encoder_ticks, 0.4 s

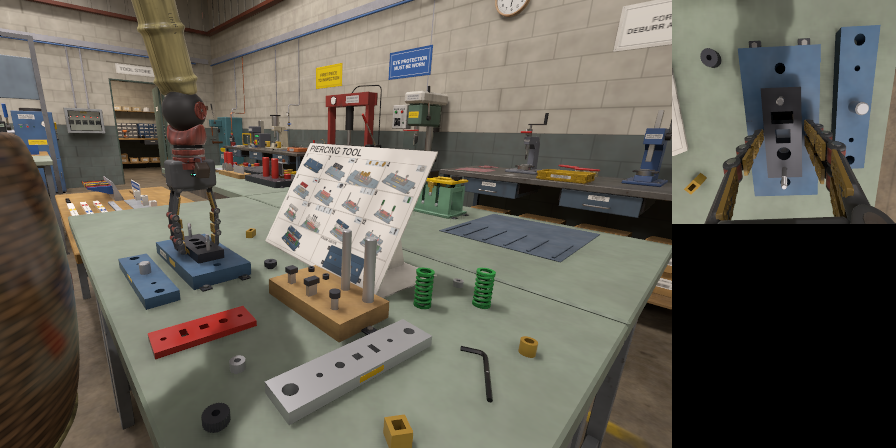R joints -17 25 45 93 -1 16 -57, 494 137 936, 1 0 -100, -96 27 -1, 65. Torso joints 432. Base. Camera 58 -518 1178, 81 53 -26, 55 -83 2
1860,2336,2562,3108,2037,2225,1401,65,432,0,0,2048

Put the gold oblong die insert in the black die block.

1862,2317,2558,3121,2049,2232,1388,47,432,0,0,2048
